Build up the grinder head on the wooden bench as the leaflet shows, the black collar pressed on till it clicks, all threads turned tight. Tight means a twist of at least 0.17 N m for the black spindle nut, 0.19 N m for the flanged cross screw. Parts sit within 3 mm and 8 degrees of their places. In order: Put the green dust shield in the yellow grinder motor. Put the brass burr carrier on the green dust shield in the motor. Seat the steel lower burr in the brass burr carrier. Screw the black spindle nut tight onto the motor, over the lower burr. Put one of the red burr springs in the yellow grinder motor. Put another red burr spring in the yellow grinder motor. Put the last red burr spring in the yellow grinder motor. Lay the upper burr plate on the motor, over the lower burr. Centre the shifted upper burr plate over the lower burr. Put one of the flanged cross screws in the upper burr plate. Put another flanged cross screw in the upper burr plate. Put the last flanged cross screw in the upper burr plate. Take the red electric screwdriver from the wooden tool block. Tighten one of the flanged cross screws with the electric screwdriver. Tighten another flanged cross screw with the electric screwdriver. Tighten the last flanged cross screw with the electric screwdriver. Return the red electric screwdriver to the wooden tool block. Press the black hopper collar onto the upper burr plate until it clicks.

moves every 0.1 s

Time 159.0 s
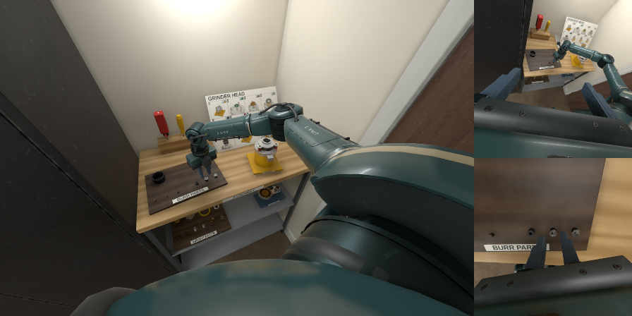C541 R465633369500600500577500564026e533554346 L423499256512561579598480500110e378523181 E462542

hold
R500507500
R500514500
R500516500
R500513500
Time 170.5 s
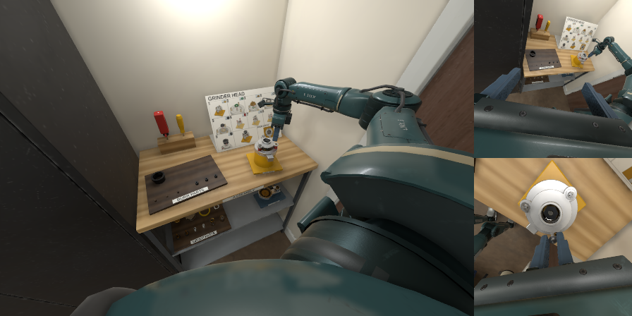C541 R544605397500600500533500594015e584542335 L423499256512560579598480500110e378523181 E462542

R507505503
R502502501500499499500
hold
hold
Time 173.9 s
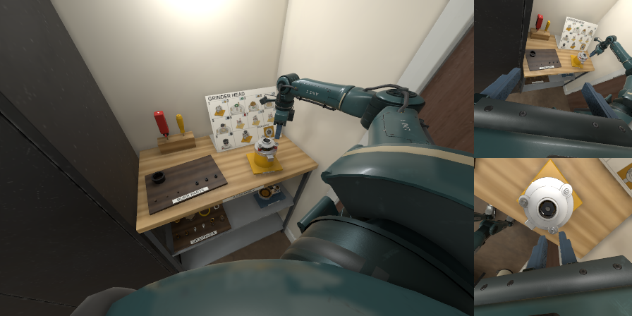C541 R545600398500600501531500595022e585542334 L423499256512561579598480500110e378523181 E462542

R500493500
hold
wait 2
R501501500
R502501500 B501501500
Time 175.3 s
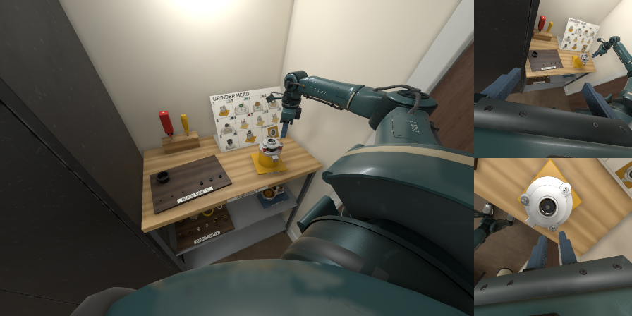C541 R551599397500600500532500595022e589541331 L423499256512561579598480500110e378522181 E462542

R514499497 B507507504
R516500497500501500500 B508508505
R517500497500501500500 B508508505
R519500497 B509509505
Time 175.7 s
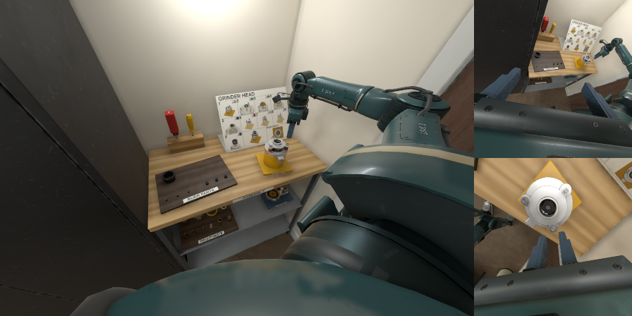C541 R558599395500600501534499594022e592541328 L423499256512561579598480500110e378523181 E462542

R519500496500501500500 B509509505
R521501496 B510510506
R521500495500501500500 B510510507
R523500495500502500500 B511511507
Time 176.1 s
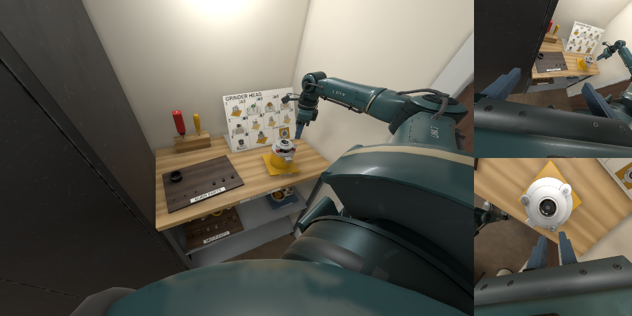C541 R566599394500600501535499594022e597541325 L423499256512561579598480500110e378523181 E462542

R523500495 B511512506
R524500495500501500500 B512512506
R525500495500501500500 B512512507
R525500495500502500500 B512512508
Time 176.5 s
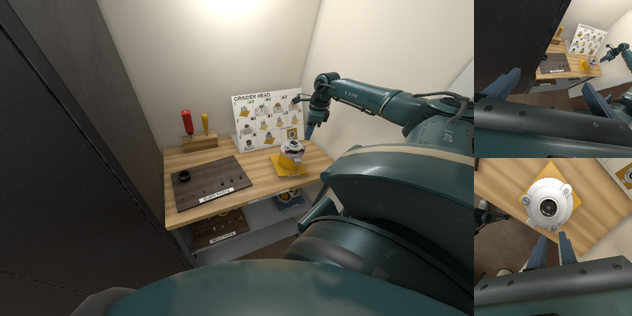C541 R576599392500600501537499593022e601541320 L423499256512560579598480500110e378523181 E462542

R526501494 B512512507
R525500493500501500500 B512513507
R526500494500502500500 B512513507
R526500494 B513513508
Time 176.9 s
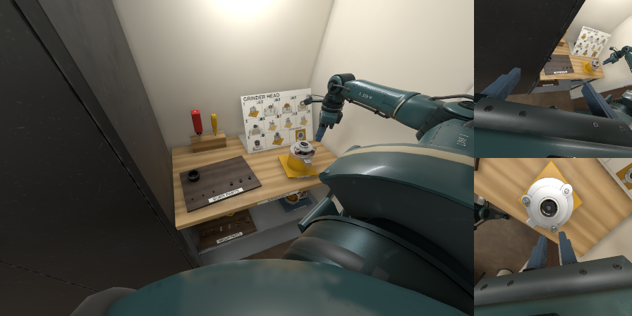C541 R587599389500600501539499592022e604541315 L423499256512561579598480500110e378523181 E462542

R526500494 B513513508
R526500494499501500500 B513513508
R526500493500502500500 B512513507
R526500492500502500500e507502491 B512513507
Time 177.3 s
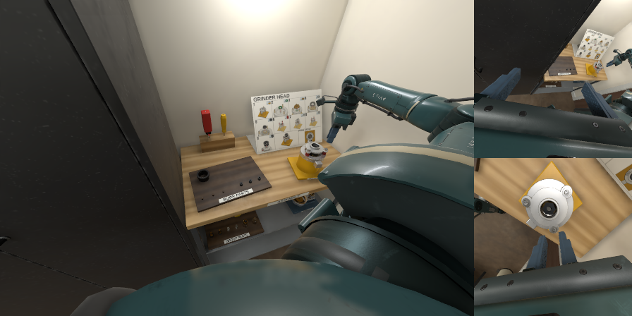C541 R598599386500600500541500591022e607540311 L423499256512561579598480500110e378522181 E462542

R526500493e507503491 B512513507
R525500493500501500500e506502492 B513512508
R524500493500502500500e505500492 B512512507
R524501493e505500493 B512512507
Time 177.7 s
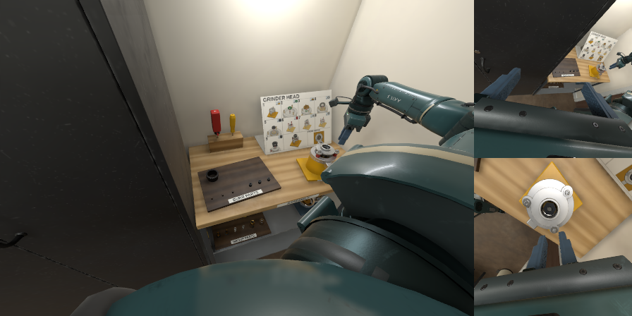C541 R608598383500600501543500590022e609541308 L423499256512561579598480500110e378522181 E462542

R524500493500501500500e504500494 B511512507
R523500493500501500500e503500495 B511511507
R522500494500502500500e503500495 B511511506
R521500494e502500496 B511511506
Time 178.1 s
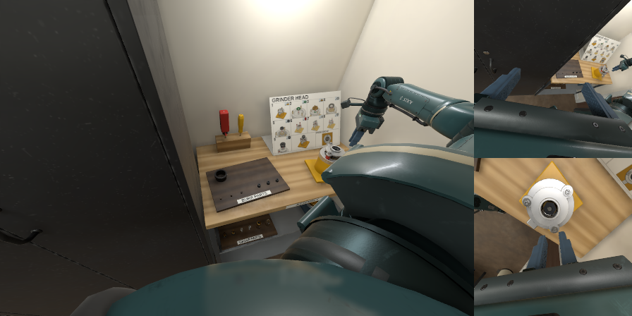C541 R618598380500600500545500590022e610541306 L423499256512560579598480500110e378522181 E462542

R520500494e502500496 B510510506
R519500494500501499500e502500496 B509509506
R519500494e502500497 B509509505
R517501494500501500500e501500498 B509509505
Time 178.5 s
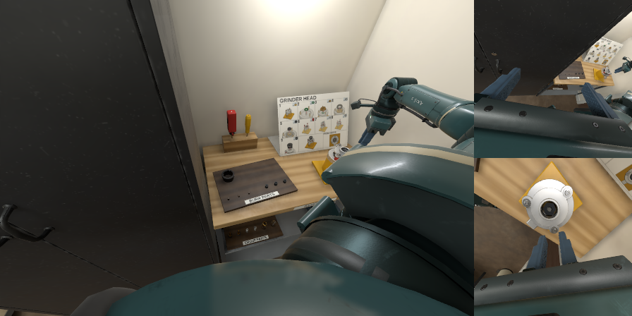C541 R626598378500600500546499589022e611541304 L423499256512561579598480500110e378522181 E462542

R515500495500501500500e502500498 B508508505
R513500496e501500499 B507507505
R513500496500501500500e500500499 B506507504
R512500496e500500499 B506506503
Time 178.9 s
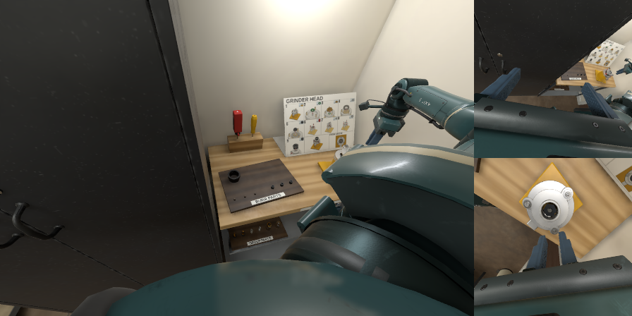C541 R632599376500600500547500588022e611541303 L423499256512561579598480500110e378522181 E462542

R510500496e500500499 B505505503
R509500497e500500500 B505504503
R508501497e501500500 B504504502
R506500498500501500500e500500500 B503503501
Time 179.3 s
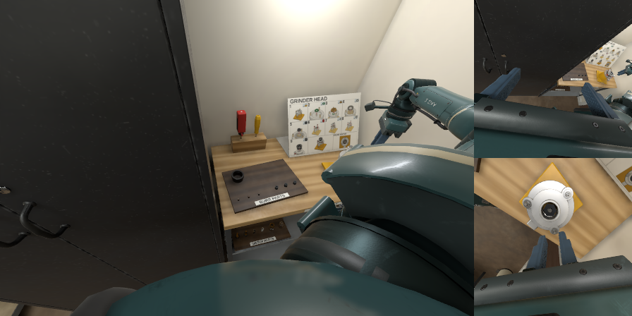C541 R636598374500600500547500588022e612541303 L423499256512561579598480500110e378522181 E462542

R505500498e500500500 B502503501
Re500500500
R502500500
R501500500
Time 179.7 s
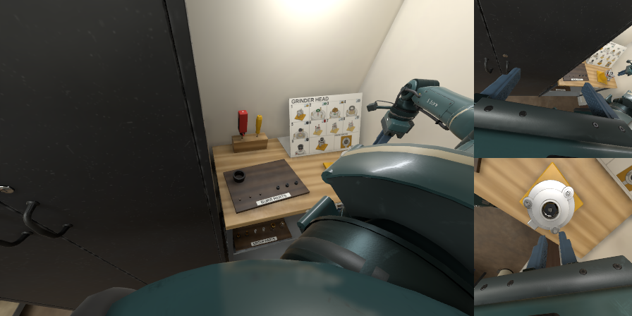C541 R637598374500600500548500588022e612541303 L423499256512560579598480500110e378522182 E462542

hold
hold
hold
E492499
E468497
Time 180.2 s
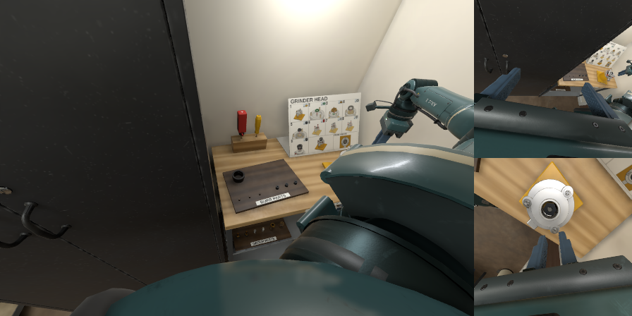C541 R635598376500600500547500588022e611541305 L423499255511561579598480502110e379522180 E461542

E435495
E405492
E390491
E396491
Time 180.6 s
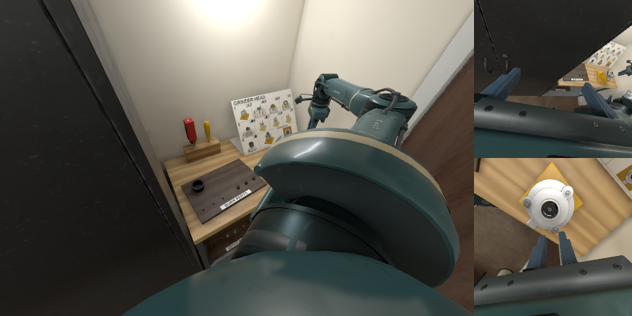C539 R574599415500600500512500599022e576542340 L419500225482561577591480537110e405523139 E440540

E422493
hold
hold
hold
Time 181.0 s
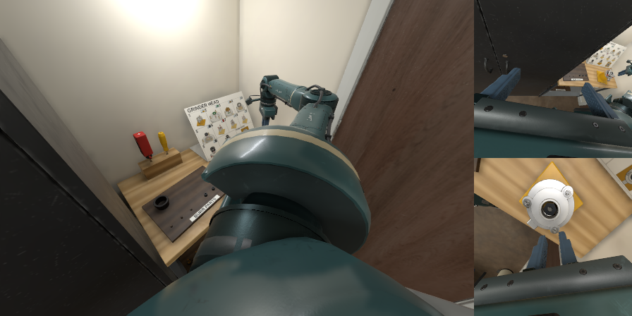C538 R534599426500600500491500600022e552542353 L421500209466561572581480555110e426523121 E428539

hold
hold
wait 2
R498495500500496500500
R495489499500492499540
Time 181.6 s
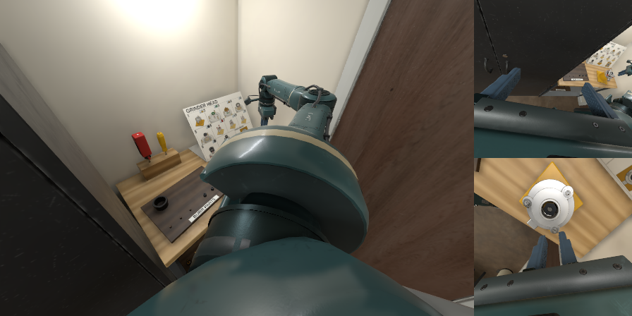C538 R533599426500600500489500599022e551542353 L422500208466561572581480555110e427523121 E427539

R487485497500487498500
R478484495501483498500
R470485494501481498500
R466486493501480497500
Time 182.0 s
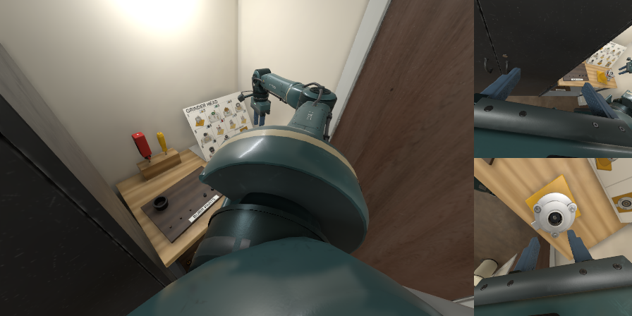C538 R525592424502600502467499594055e550541354 L422500208466561572581480555110e427523121 E427539

R462488492501480497500
R461489491501481498500
R458490491501481499500
R457490491501481498500
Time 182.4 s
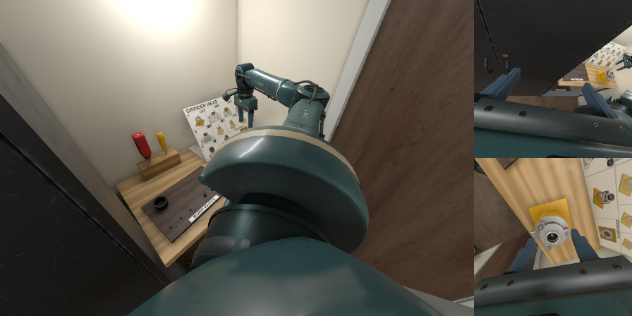C538 R508588421505600504442499581062e546540356 L422500208466561572581480555110e427523121 E427539

R455492491501481498500
R454492491501480498500
R454493491502480499500
R453493490502481499500
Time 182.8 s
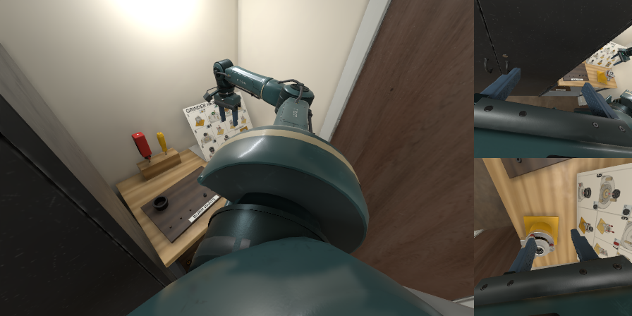C538 R489584417506600508421500562062e538541359 L422500208466561572581480555110e427523121 E427539

R453494490502481499500
R452494490502481499500
R451495491502480499500
R451495490502480499500
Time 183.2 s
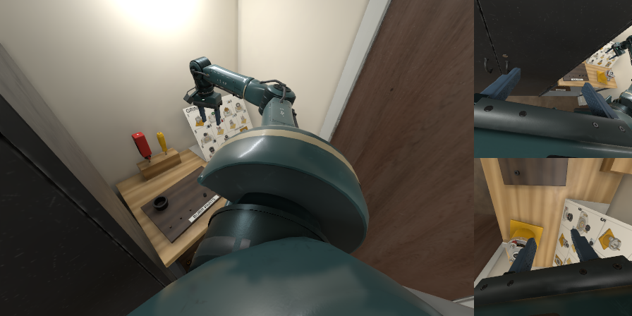C538 R469582413505599512407500537062e526542363 L422500208466561572581480555110e427523121 E427539

R451496490502481499500e468498504 Le500500500
R452496490502481500500
R452496491503481500500
R452497491503481500500
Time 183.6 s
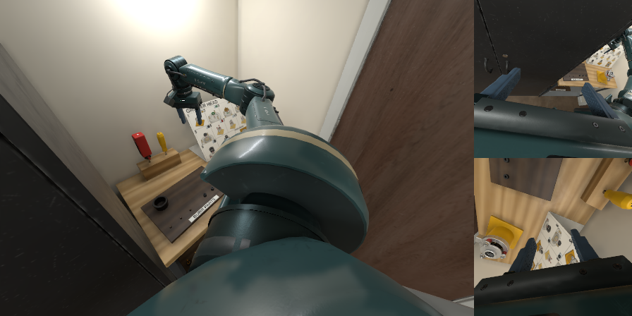C538 R449580409502599516401500510062e512541364 L422500208466561572581480555110e427523121 E427539

R451497490503480500500
R452497490502480501500
R453498491502481501500
R454499491502481501500
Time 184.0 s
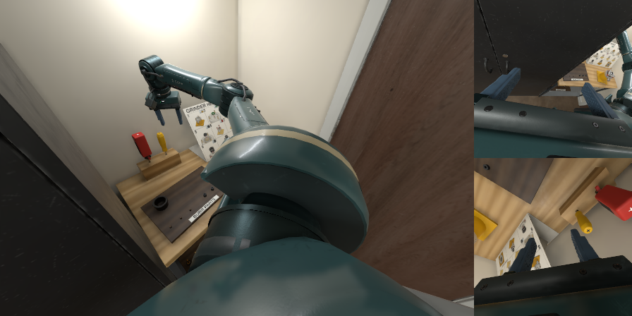C538 R429579405497598519402500482062e497541362 L422500208466561572581480555110e427523121 E427539

R455500490503481501500
R456500491503481501500
R458500491503480501500
R459500491502480501500
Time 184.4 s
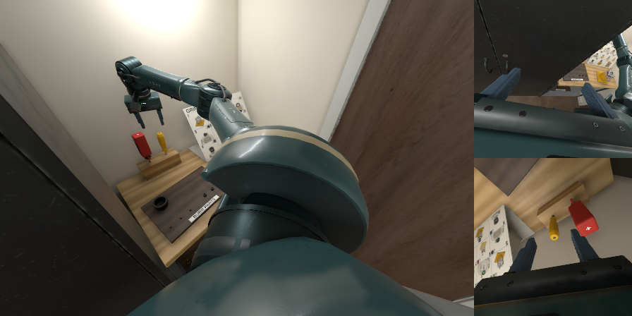C538 R411579401490597521410500456062e483540358 L422500208466561572581480555110e427523121 E427539

R462502492502481502500
R466503493502482502500
R475504495502483502500
R482504496502486501500
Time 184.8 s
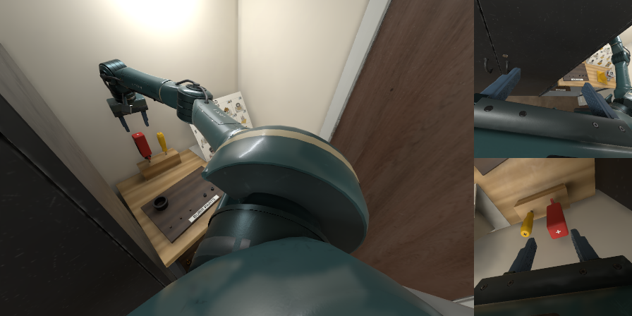C538 R397580398483596520425500434062e472539353 L422500208466561572581480555110e427523121 E427539

R490505498501490501500
R495504499501493501500
hold
R500500500500499500500
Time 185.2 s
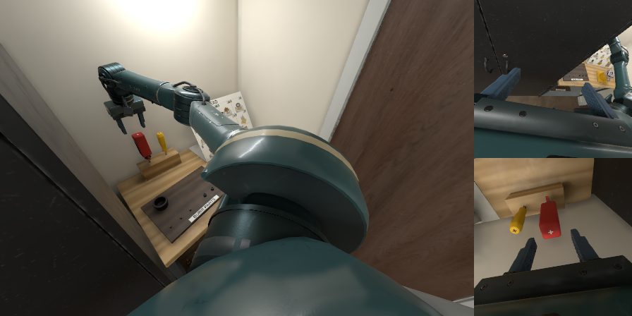C538 R394582398479596519433501426062e471540352 L422500208466561572581480555110e427523121 E427539

hold
hold
R497506504500501500500
R494512509500502500500
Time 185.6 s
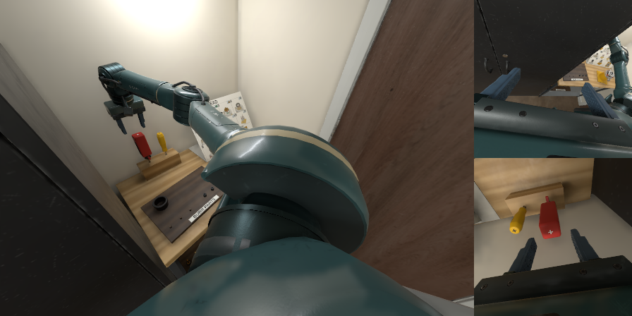C538 R394583398480596519433500426062e470540351 L422500208466560572581480555110e427523121 E427539

R493519510500503500500
R494524509500503500500
R497529505
R499532502
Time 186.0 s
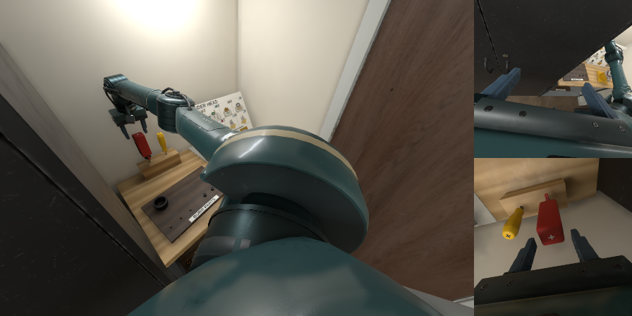C538 R392592402480596520430500428062e462542346 L422500208466561572581480555110e427523121 E427539

R500533501
R500532501
R500525500
R500517500
